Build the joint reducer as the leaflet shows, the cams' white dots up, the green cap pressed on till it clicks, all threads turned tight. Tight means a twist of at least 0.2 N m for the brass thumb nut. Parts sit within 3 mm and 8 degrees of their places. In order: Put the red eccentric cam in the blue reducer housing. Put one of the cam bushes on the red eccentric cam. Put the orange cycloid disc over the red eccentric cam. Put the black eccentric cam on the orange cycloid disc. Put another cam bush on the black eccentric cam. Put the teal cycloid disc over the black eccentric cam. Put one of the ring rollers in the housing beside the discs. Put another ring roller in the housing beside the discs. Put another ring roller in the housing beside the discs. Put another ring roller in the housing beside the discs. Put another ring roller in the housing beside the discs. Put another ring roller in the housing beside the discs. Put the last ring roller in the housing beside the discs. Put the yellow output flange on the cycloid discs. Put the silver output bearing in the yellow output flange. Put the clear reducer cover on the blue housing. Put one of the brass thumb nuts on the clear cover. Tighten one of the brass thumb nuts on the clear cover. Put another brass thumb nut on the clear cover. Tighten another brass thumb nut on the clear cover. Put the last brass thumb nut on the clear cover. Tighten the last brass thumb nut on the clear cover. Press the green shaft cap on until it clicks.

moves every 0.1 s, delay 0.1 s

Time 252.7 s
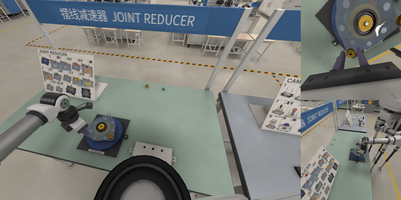C548 R418638314501600500583500445029e412567225 E491549

hold
hold
hold
R500500500500524500500
R500500500500547500500
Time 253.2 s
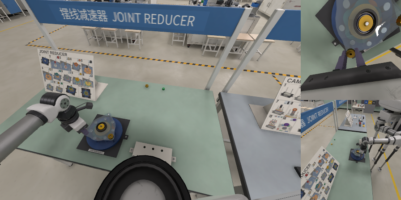C548 R418638314501600500576500435025e412567225 E491549

R500500500500557500500e499508499
R501500500500557500500
R501500499500557500500
R501500499500558500500
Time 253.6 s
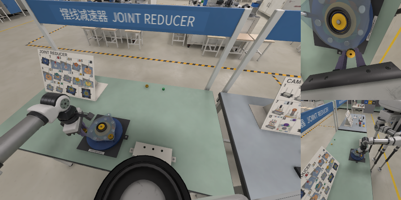C548 R418639315501600500504500400025e411570225 E491549

R501500499500558500500
R501500499500558500500
R501500498500557500500e500507499
R501500498500557500500
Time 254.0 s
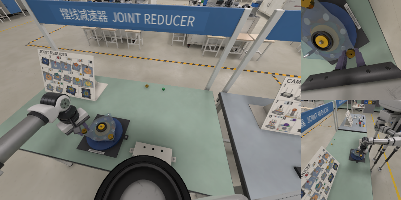C548 R418639315500600500428501431025e411571225 E491549

R501500498500558500500
R500500498499558500500
R500500498499558500500
R500500498499557500500
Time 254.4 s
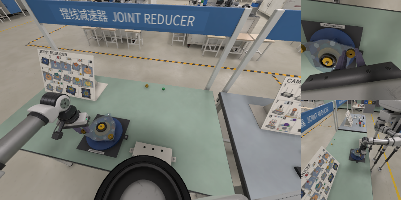C548 R418639315501600500400501507025e411572225 E491549

R500500498500557500500
R500500498500558500500e500506498
R499500498500558500500
R499500498500557501500
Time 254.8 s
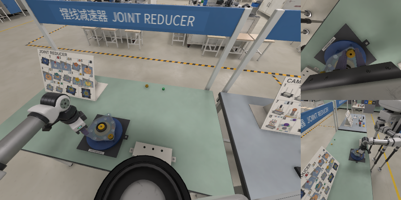C548 R418639315501600501431500572025e411574225 E491549

R499500498500557501500
R499500498500558501500
R499500498500558500500
R499500499500557500500
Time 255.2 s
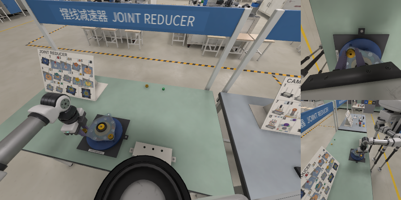C548 R418639314501600500518499598025e411574225 E491549

R499500499500557501500e500505500
R499500499500558501500
R499500499500558500500
R499500499500554500510
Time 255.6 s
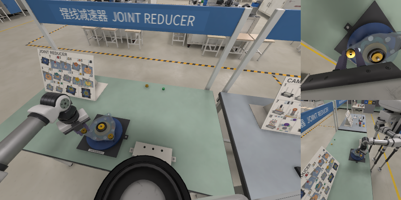C548 R418639314501600500585499553025e411575224 E491549

R499500500500534500500
R499500500500513500500
hold
hold
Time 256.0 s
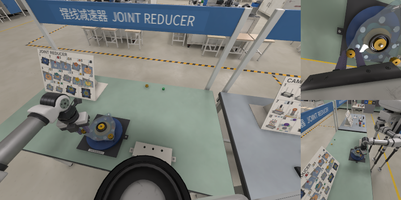C548 R418639314501600500597499525035e411575224 E491549

hold
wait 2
R500500500500477500500
R500500500500454500500
R500500500500443500500
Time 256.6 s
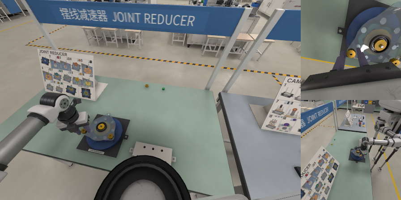C548 R418639314501600500589499545035e411575224 E491549

R500500500500442500500e500502500
R500500500500442500500
R501500500500443500500
R500500500500443500500
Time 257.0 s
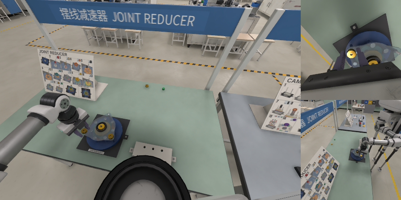C548 R418639314501600500526500597035e411574224 E491549

R500500500500442500500
R500500500500442500500
R500500500500443499500
R500500500500443499500e500501500
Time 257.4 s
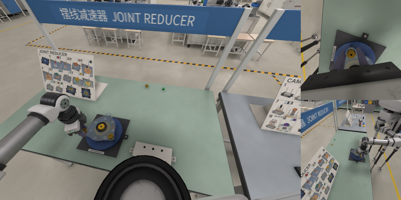C548 R418639314500600500446500584035e411573225 E491549

R500500500500442500500
R500500500500442500500
R500500500500442500500
R500500500500443500500
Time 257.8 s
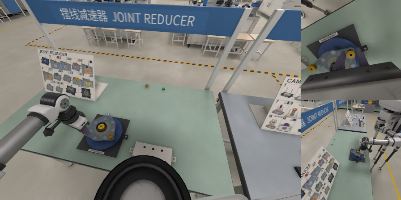C548 R418639314501600500403501526035e411573225 E491549

R500500500500443500500
R500500500500442500500e500501500
R500500500500442500500
R500500500500443500500
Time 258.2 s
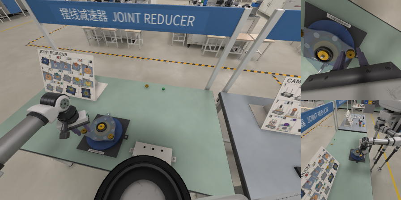C548 R418639314501600500422501437035e411572225 E491549

R500500500500443500500
R500500500500442500500
R500500500500442500500
R500500500500443500500
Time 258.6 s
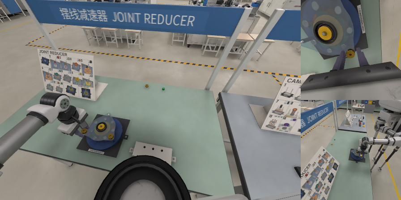C548 R418639314501600500495500400035e411569225 E491549

R500500500500443500500e500499501
R500500500500442500500
R500500500500446500500
R500500500500466500500
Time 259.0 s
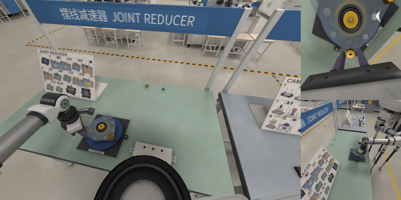C548 R418639314500600500563500422035e411569225 E491549

R501500500500487499500
hold
R500500500500500500465
hold
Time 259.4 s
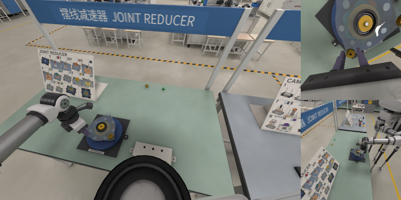C548 R418639314501600500583499445035e412568225 E491549

hold
hold
hold
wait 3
R500500500500522500500
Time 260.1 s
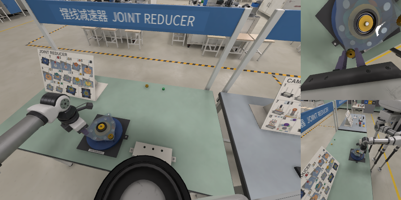C548 R418639314501600500583500445024e412568225 E491549

R500500500500543500500
R500500499500552500500
R500500499500553500500
R500500499500554500500
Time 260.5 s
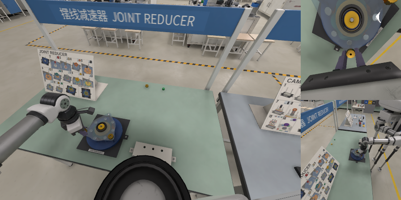C548 R418639314501600500539500408024e411569225 E491549

R500500499500554500500e500505500
R501500499500553500500
R501500499500553500500
R500500499500554500500
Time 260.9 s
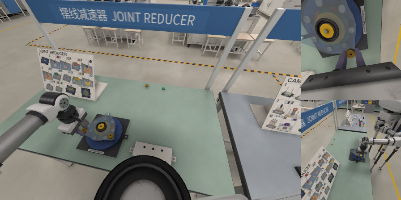C548 R418638315501600500463500407024e411570225 E491549

R500500499500554500500
R500500498500553500500
R500500498500553500500
R500500498500553500500
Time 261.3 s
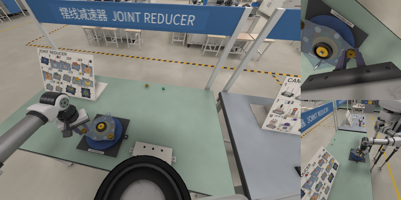C548 R418638315501600500408501460024e411571225 E491549

R500501498500553500500
R500501498500553500500e500505499
R500501498500554500500
R500501498500554500500
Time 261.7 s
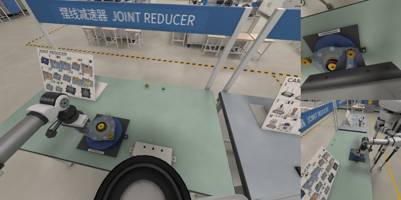C548 R418638315501600500407501536024e411572225 E491549

R499501498500553500500
R499501498499553500500
R499501498499552501500
R499501499500548501500
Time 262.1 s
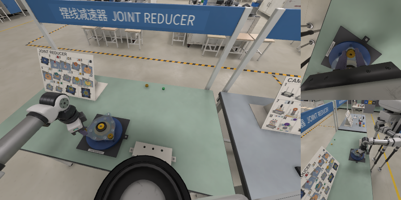C548 R418638315501600500458500591024e411573225 E491549

R499501499500543500500
R499501499500536500500
R499500499500529500500
R500500499500523500500
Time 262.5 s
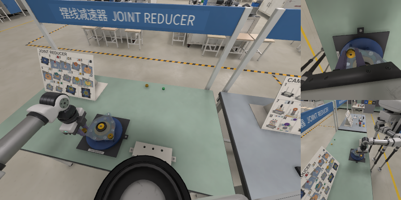C548 R418638315501600500515499599024e411573225 E491549

R500500499500518500500e500503500
R500500499500510501500
hold
R500500499499502500500
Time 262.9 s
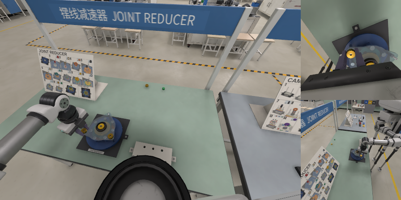C548 R418638315501600501534499594024e411574224 E491549

hold
hold
R500500499500500500510
hold
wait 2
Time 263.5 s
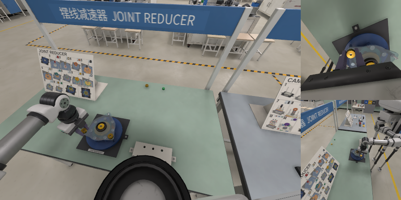C548 R418638315501600500535499594024e411574225 E491549

hold
hold
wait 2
R501490501
R502482503500498500500
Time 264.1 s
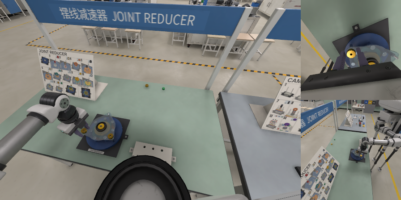C548 R418638314501600500535500594034e411574225 E491549

R507483509500492500500
R512490517500486500509
R520496528500478500500
R527500537500470500500
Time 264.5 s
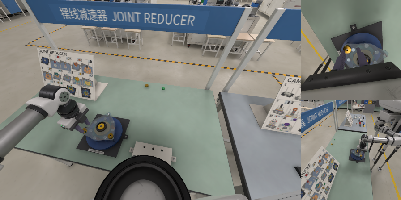C548 R421632318501600500525500597034e410570229 E491549

R530501541500466500500
R530501541500466500500e498500549
R531501541501466500500
R531502541501466500500
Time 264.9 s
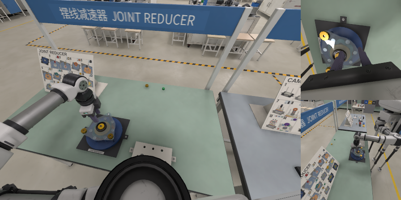C548 R434633336501600500473501596043e409569253 E491549

R530504541501466500500
R530505541501466500500
R531506542501466500500
R531507542500466500500
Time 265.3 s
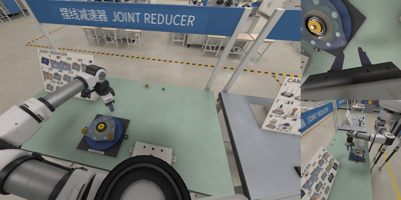C548 R447634354500600500431500572043e412569274 E491549

R530508541500466500500
R530508541501466500500
R530508541501466500500
R531508541501466500500
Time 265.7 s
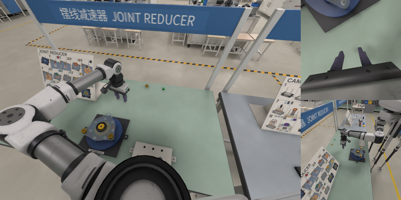C548 R458637369500600500407500536043e418570289 E491549

R531508541501466500500
R531508541501466500500
R530507541501465500500
R530507542501465500500
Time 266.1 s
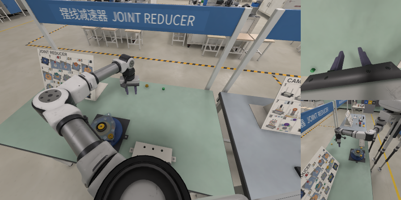C548 R470641387500600500401500487043e430572307 E491549

R530508542501466499500
R531508541501466499500
R530508541501466500500
R529508539500468500500
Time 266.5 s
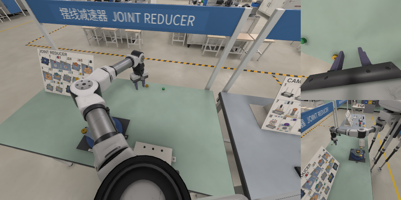C548 R485645406500600500423500436043e453576325 E491549

R523510531501475500500
R516511521501483500500
R507507511501491500500
hold
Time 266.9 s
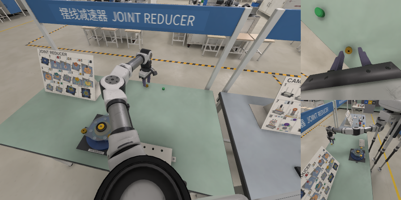C548 R493649418500600499448499415043e467580332 E491549

hold
hold
R500500500500500500500
hold
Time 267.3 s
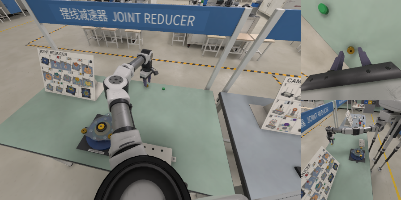C548 R493649418500600500449500414043e467580332 E491549

hold
R498507502
R496514503
R497517503
R498514501
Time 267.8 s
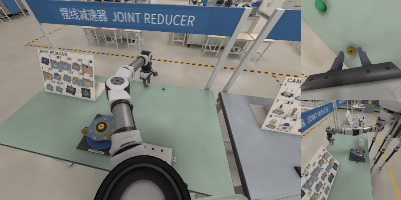C548 R492654419500600500449500414043e469582333 E491549

R499508500
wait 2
R500500500500500500460
R500500500500500500460
R500500500500500500460
hold
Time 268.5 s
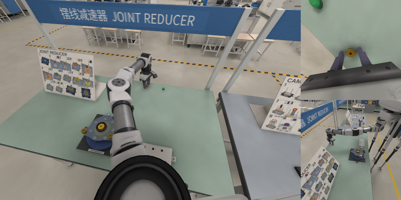C548 R492656419500600500449500414043e469583333 E491549

hold
R500500500500500500468
hold
hold
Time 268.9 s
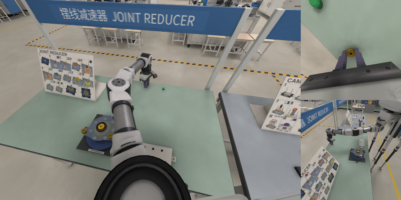C548 R492656419500600500449500414025e469583333 E491549

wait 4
R498493498500499500500
R495485493500498500500
R488483482500495499500
R481486471500493499500
R474488462500490500500e448490473
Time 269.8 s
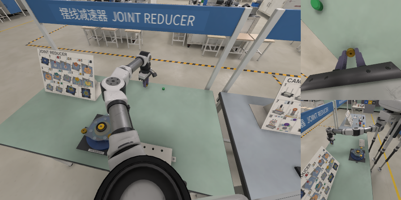C548 R489651414500600500453500412025e457579328 E491549

R471488457499489500500
R469488455499489500500
R469488454499488499500
R470487454499488499500
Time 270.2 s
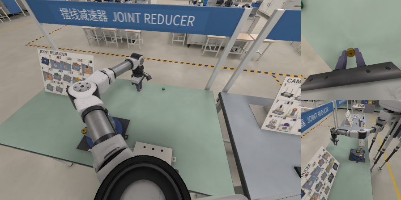C548 R477646396500600501467501405025e436574313 E491549

R470488454499488500500
R470488455499488500500
R470488455499488500500
R469487455499489500500
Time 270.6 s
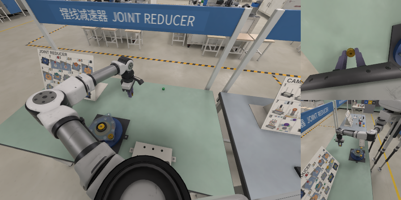C548 R465640377500600501485501401025e422568295 E491549

R469487455499489500500
R470487455499488500500
R470488454499488499500
R470489455499488499500e485493448
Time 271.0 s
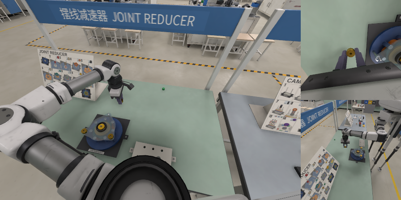C548 R454635361500600501499501400025e415564280 E491549

R472491458499489500500e489494451
R478498468499492500500e493498463
R486504479500495500500
R493505491
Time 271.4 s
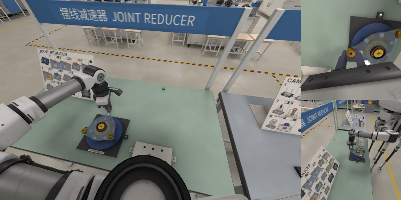C548 R443632344500600500514500401025e411562260 E491549

R498503497500499500500
hold
hold
hold
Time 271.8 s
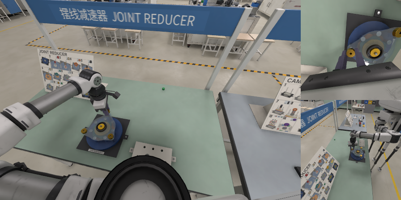C548 R441633341500600500516500401025e410562257 E491549

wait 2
R500501500
R499503500499500500500
R499504500
R500505500
R501505500
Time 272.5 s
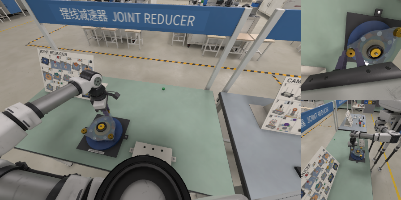C548 R441635341500600499516499401025e410563258 E491549

R500504500
R500504500
R500504500
R500503500
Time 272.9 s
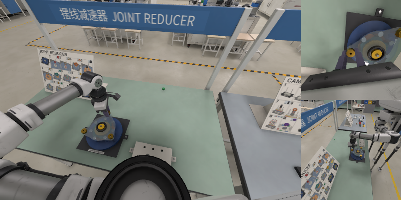C548 R441637341500600499516499401025e410564258 E491549

hold
hold
R500502500500523500500
R500502500500546500500
R500502500500556500500
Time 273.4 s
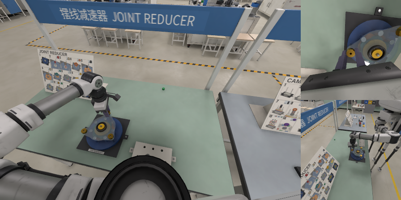C548 R441637341500600499495500400024e410565258 E491549

R500502500500556500500
R500502500500556500500
R500502499500557500500
R500502499500557500500
